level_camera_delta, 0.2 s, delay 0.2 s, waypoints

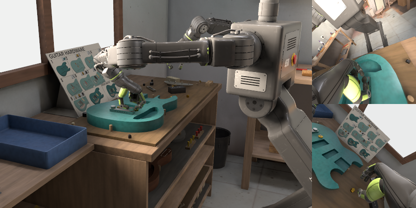R 97 311 1633, 0 100 0, -96 0 29, 27, tips 15 26 124, 24 68 125, 6 68 125, -10 40 66, -21 39 60. L -88 425 1311, 0 100 0, -100 0 -4, 11, tips 18 -28 107, 18 -63 108, 6 -45 63, -10 -43 56, -22 -42 51. Base. Camera 496, 0 29 96, 100 -1 0

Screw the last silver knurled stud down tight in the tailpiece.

R499500499500502500501t500500500i500500500m500500500r500500499l500500500 L496500498500397501502t500501501i500497500m500501506r500502504l501502504 B500500500
